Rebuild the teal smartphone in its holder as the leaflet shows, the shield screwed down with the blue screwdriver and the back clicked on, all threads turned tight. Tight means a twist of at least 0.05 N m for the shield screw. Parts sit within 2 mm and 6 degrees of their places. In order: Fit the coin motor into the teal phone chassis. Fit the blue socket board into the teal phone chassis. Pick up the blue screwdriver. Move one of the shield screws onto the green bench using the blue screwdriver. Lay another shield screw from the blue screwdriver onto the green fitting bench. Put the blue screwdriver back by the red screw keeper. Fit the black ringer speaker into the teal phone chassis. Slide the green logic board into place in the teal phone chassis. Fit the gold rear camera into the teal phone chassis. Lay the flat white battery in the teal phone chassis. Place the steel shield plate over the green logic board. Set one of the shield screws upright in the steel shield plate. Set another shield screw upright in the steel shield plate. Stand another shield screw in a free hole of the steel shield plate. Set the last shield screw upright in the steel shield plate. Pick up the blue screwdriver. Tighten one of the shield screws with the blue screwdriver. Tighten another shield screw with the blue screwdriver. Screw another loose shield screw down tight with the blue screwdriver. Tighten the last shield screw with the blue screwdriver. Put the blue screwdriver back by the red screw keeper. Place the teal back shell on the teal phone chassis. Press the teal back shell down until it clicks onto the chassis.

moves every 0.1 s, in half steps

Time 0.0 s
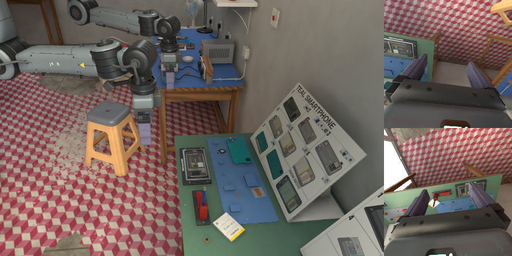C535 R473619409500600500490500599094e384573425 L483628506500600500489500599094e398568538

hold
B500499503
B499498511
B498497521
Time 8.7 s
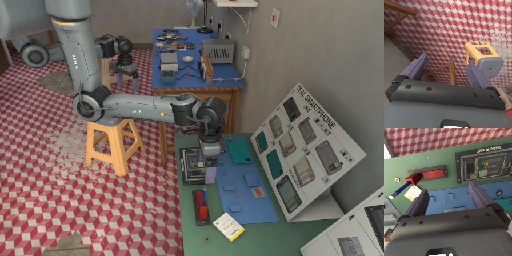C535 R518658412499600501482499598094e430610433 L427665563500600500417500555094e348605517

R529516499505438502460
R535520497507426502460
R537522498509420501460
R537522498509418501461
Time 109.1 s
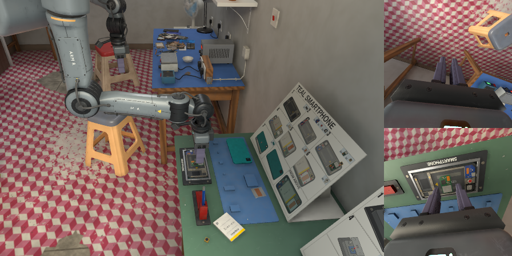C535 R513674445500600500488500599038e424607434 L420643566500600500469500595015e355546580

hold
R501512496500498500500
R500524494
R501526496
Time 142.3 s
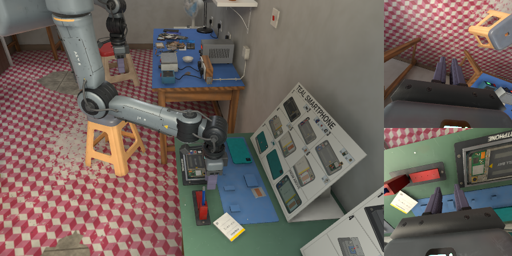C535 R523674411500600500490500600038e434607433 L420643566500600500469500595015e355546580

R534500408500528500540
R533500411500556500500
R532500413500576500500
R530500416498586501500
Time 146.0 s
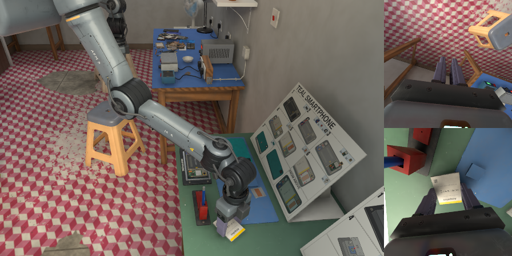C535 R534681377499600500576500564059e461599421 L420643566500600500469500595015e355546580

R499478503
R500458513500502500500
R503466541500510500500
R506482572500518500500
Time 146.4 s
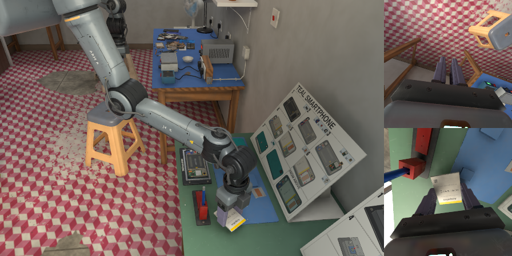C535 R535675383500600500580500560059e458601424 L420644565500600500469500595015e355546580

R507492595500520500500
R507498601497522499500
R506500604498522501500
R500500604500522500500
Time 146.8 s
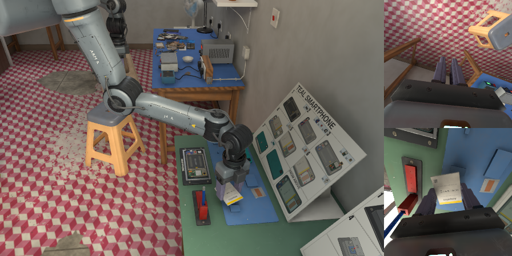C535 R536674406500600499589501546059e454603432 L420643566500600500469500595015e355546580

R482500597500522500500
R460502592500522500500
R442502585500524500500
R435500581500524500500
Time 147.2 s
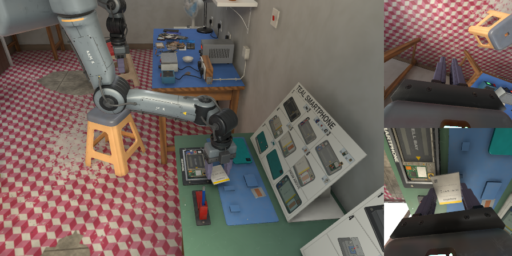C535 R527674426500600498596500529059e444606438 L420643566500600500469500595015e355546580

R434500580498522501500
R435500577498520501500
R443502568500520500500
R454504556500518500500
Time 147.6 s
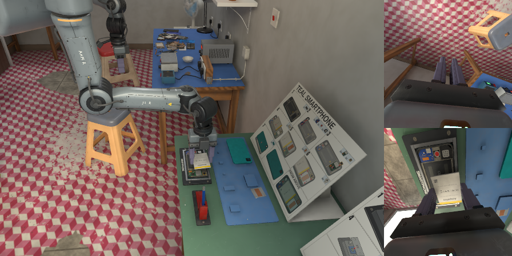C535 R513674442500600497599500514059e431607439 L420643566500600500469500595015e355546580

R470512536500510500500
R485516518
R494512508
hold
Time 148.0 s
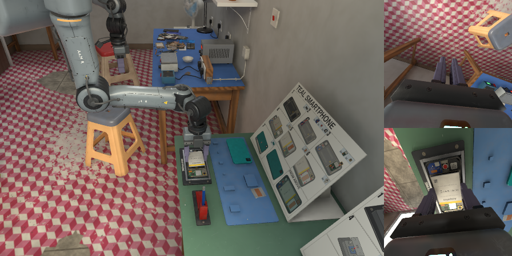C535 R510677447500600497599500511059e428607442 L420643566500600500469500595015e355546580

R502500499500500500500
hold
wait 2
R497506499
R497512499
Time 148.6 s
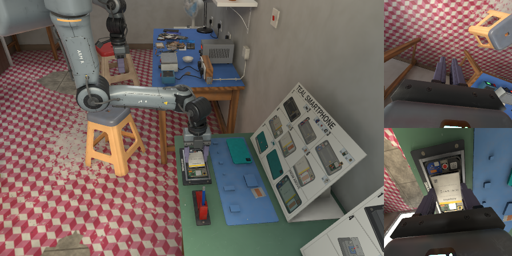C535 R510678446500600497599500511059e428607442 L420643566500600500469500595015e355546580

hold
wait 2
R500500500
hold
R501500502
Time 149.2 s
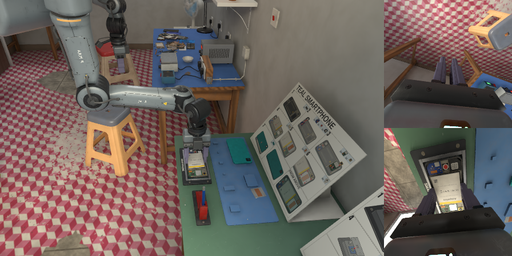C535 R510679446500600497599500511059e428607444 L420643566500600500469500595015e355546580

R503500501
hold
hold
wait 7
R499502498500498500507
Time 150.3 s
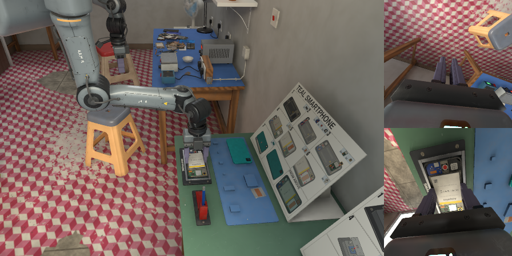C535 R510679446500600497599500511059e428607444 L420643566500600500469500595015e355546580

hold
R500500500500500500500
hold
hold
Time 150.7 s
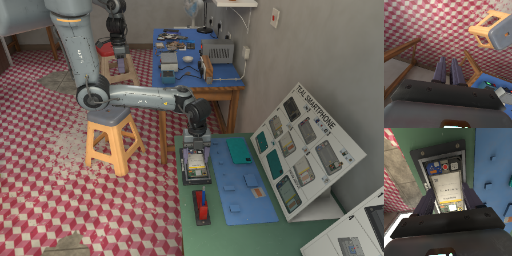C535 R510679446500600498599500511066e428607444 L420643566500600500469500595015e355546580

hold
R500494500
R500484500
R499482498
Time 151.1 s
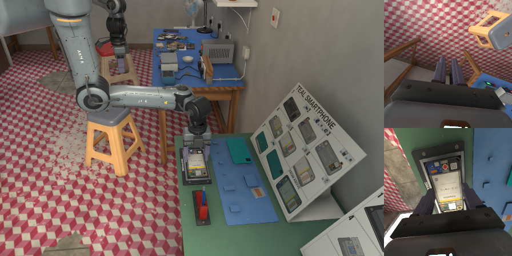C535 R510676446500600498599500511066e428607442 L420643566500600500469500595015e355546580

hold
hold
hold
hold
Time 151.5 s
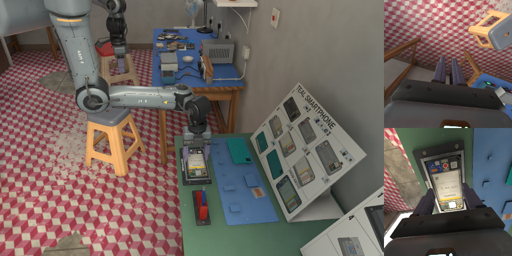C535 R510676446500600498599500511066e428607441 L420643566500600500469500595015e355546580

R503504501503502501497
R503508503504502501500
R503506503504502499500
hold
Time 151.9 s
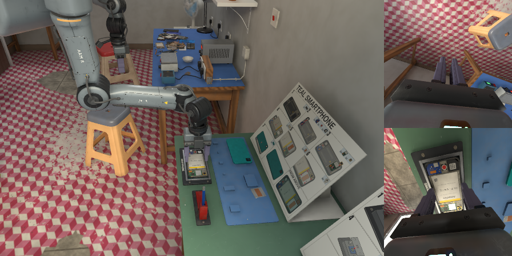C535 R510677447500600500600500510063e428607444 L420643566500600500469500595015e355546580

R499500498500500500497
hold
R500506500500500500497
R500510500
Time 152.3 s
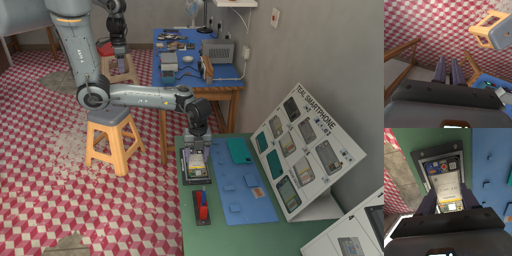C535 R510678446500600500600500510057e428607445 L420643566500600500469500595015e355546580

R498508501500500500497
hold
R497502499500500500497
R497502499
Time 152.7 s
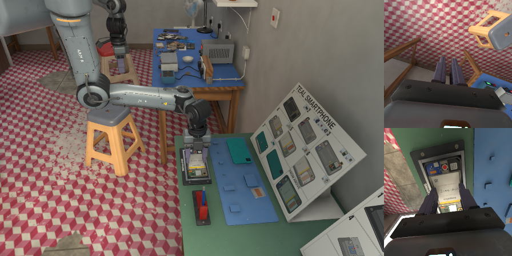C535 R510679446500600500599500510051e428607446 L420643566500600500469500595015e355546580

R496502499500500500497
hold
R498502501500500500497
R498502501
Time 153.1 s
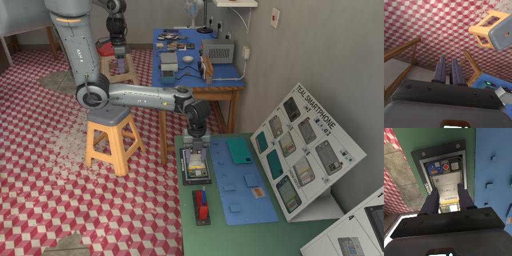C535 R509679446500600500599500510044e427607446 L420643566500600500469500595015e355546580

R500502500500500500497
hold
R502502499499500498497
R502500499e496504495 L500502500
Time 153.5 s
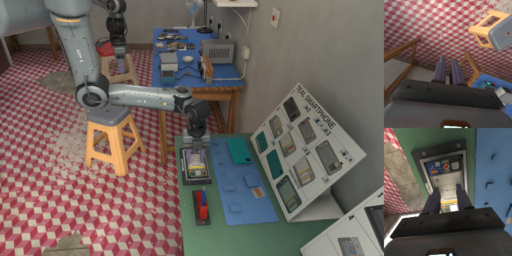C535 R509679446500600500599500510039e427607446 L420644566500600500469500595015e355546580

R501500502500500500497e497514486 L500510500e500512500
Re500522477 L500520500e500520500
R500500500500500500497e501530472 L500526500e500526500
Re502530470 L500528500e500528500
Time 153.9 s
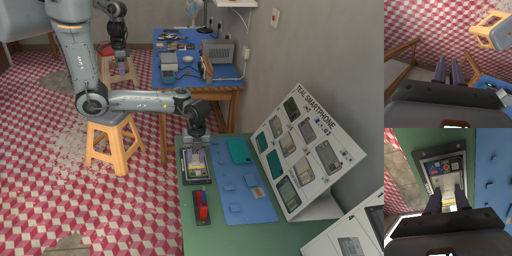C535 R509679446500600500599500510032e427611441 L420648566500600500469500595015e355550580

R500502500500500500497e502526474 L500522500e500524500
Re501516485 L500514500
R500502500500500500497
hold
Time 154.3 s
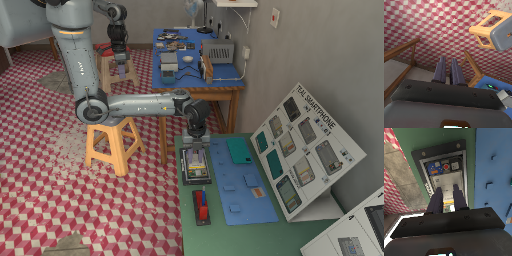C535 R509679446500600500599500510026e427615437 L420651566500600500469500595015e354554580

hold
hold
R508484497500500500497
R520470491
R549476475500496500497
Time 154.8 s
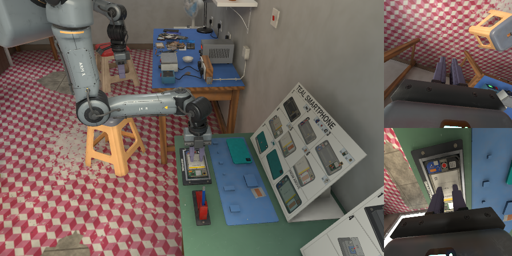C535 R511676445500600500599500510023e430615433 L420651566500600500469500595015e355554580

R574490462500492500500
R587498458502492499497
R590500454502492499500
R590500454500492500497
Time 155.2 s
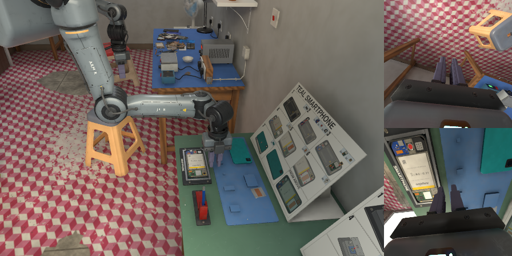C535 R529675436500600501599500516017e445613437 L420651566500600500469500595015e354554580

R590498454498492501500
R589498452499492498497
R589498452499492498500
R590500454499492498497
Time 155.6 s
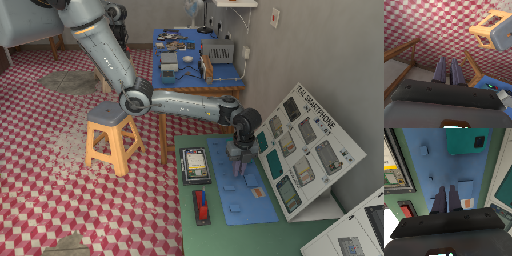C535 R549675426499600500598500522011e465606439 L420651566500600500469500595015e354554580

R590500454499492498500
R583500457500492500497
R571500461500492500500
R552506474
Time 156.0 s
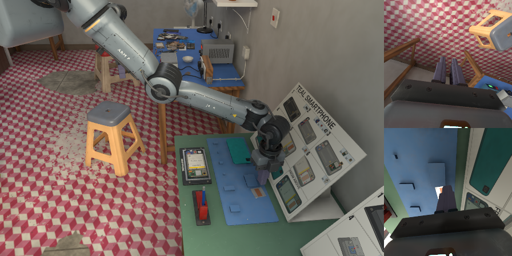C535 R567675416499600501596501528000e486591434 L420651566500600500469500595015e354554580

R529512486499498498500
R511510494
hold
hold
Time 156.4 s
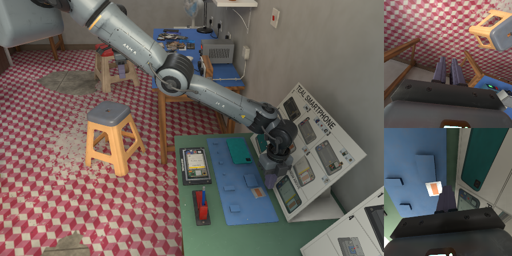C535 R571676414500600500596500529000e492585432 L420651566500600500469500595015e354554580

hold
R497512499
R497520499
R497520499
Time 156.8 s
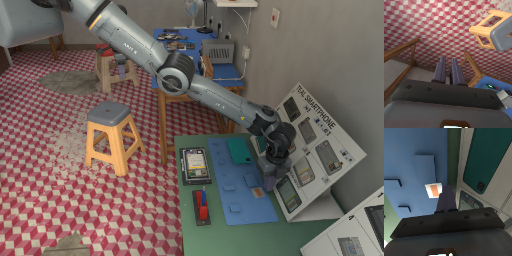C535 R571679414500600500596500529000e493584431 L420651566500600500469500595015e355554580

R499516498
R500514500
R500512500
hold
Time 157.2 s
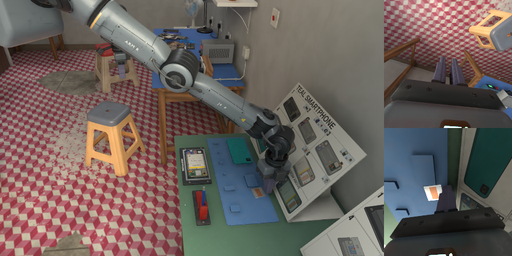C535 R571681414500600500596500529000e495581429 L420651566500600500469500595015e355554580

hold
hold
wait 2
R498502501
hold
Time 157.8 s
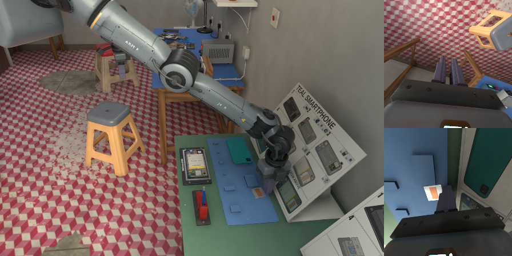C535 R571681414500600500596500529000e495581429 L420651566500600500469500595015e355554580

R497502499
R493502498
R484502495
R479502494
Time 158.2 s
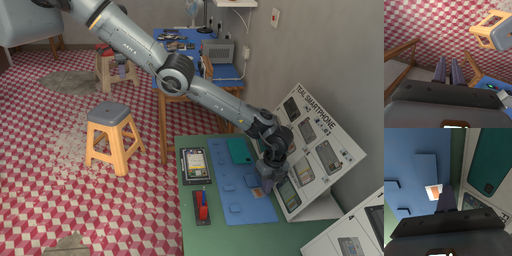C535 R569681413500600500596500529000e492584430 L420651566500600500469500595015e355554580

R481502494
R482502496
R482502496
R482502496
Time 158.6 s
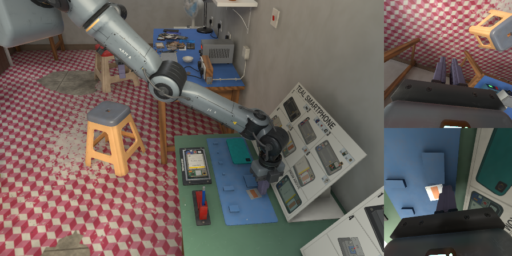C535 R565681412500600500596500529000e487591432 L420651566500600500469500595015e355554580

R482502496
R488502496
hold
hold
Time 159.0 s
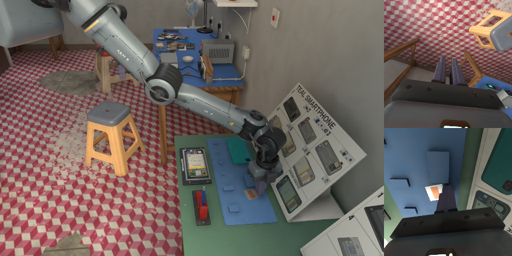C535 R563681411500600500596500529000e484593433 L420651566500600500469500595015e355554580

R490502497
R484502495
R479502494
R481502494
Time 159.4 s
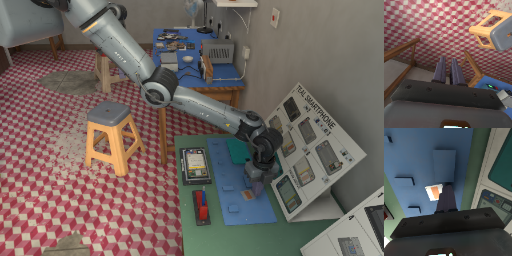C535 R560681410500600500596500529000e480596433 L420651566500600500469500595015e355554580

R481502494
R481502494
R482502496
R482502496500502500500
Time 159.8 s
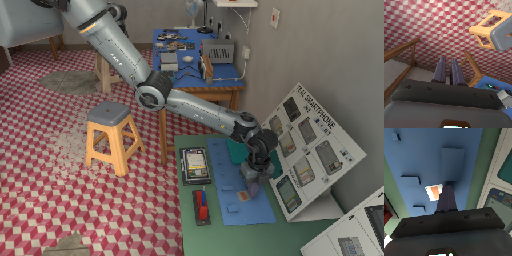C535 R556681409500600500596500529000e476599434 L420651566500600500469500595015e355554580

R481502494500506500500
R481502494500510500500
R481502494500510500500
R483502493501510502500
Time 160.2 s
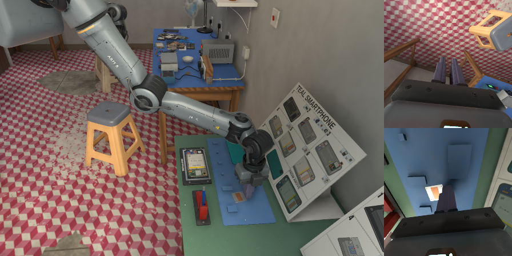C535 R552681408500600500597500523000e472602434 L420651566500600500469500595015e355554580

hold
R496502499
hold
hold
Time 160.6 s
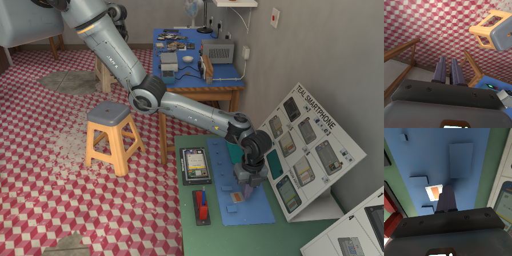C535 R551681408500600500598500521000e471602434 L420651566500600500469500595015e355554580

R490502497500504500500
R482502496500510500500
R479502494500512500500
R479502494500510500500
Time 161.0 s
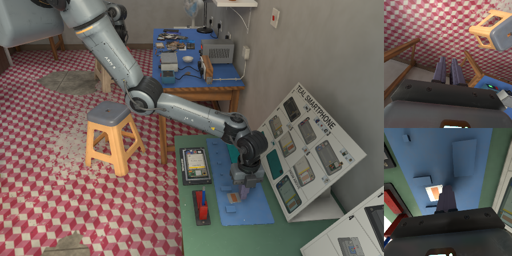C535 R548681407500600500599500514000e469604435 L420651566500600500469500595015e355554580

R480502496500508500500
R478502497
R478502497
R480502496501502502500
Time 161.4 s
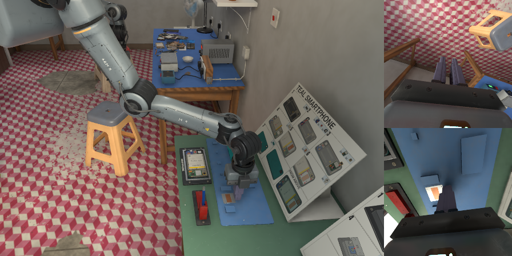C535 R543681406500600500599500511000e464606435 L420651566500600500469500595015e355554580

R482502498
R485502499
R485502499
R487502500
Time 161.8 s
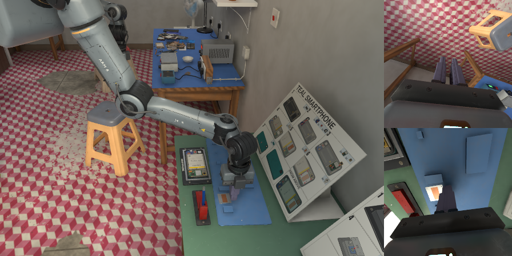C535 R540681405500600500599500511000e461608435 L420651566500600500469500595015e355554580

R489502499
R489502499
hold
hold
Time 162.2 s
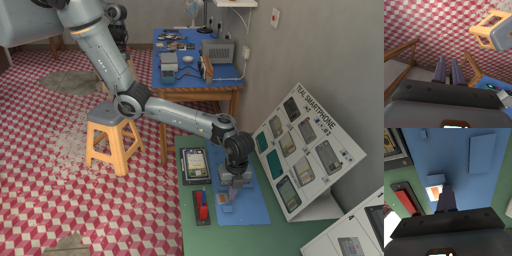C535 R539681405500600500599500511000e459608435 L420651566500600500469500595015e355554580

hold
hold
R500504500
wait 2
R504504501
R509504501
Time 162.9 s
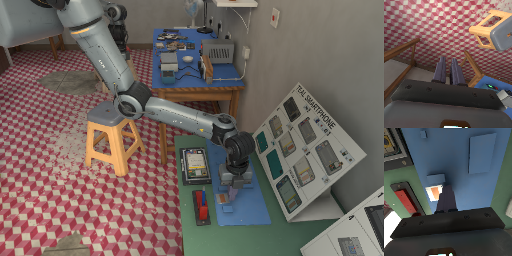C535 R539681405499600500599501510000e460608435 L420651566500600500469500595015e355554580

R513504502
R512504504
R510504505
R513504506
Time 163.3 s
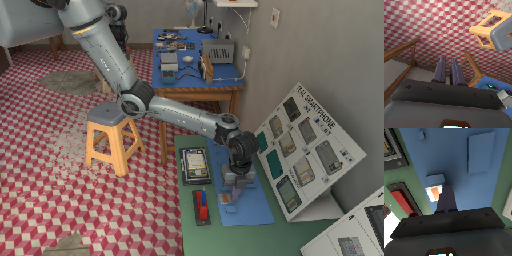C535 R542681406499600500599501510000e462607435 L420651565500600500469500595015e355554580

R513504506
R511504507
R506504504
hold
hold
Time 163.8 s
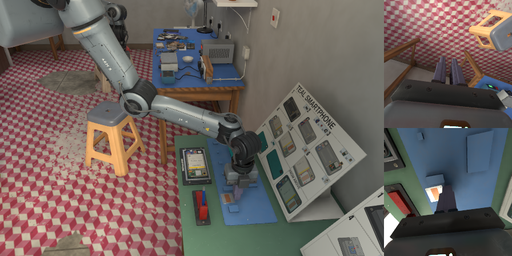C535 R543681406499600500599501510000e464606435 L420651566500600500469500595015e355554580

R501504502
R500502500
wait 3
R498502501
R494502500
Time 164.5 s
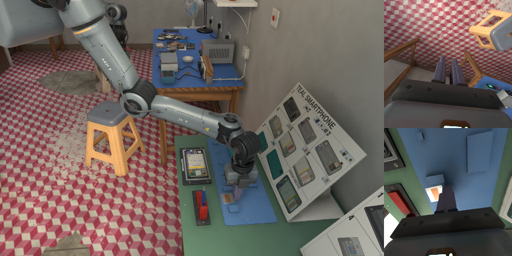C535 R543681406500600500599500511000e464606435 L420651566500600500469500595015e355554580

R489502499
R487502500500502500500
R487502500
R489502499
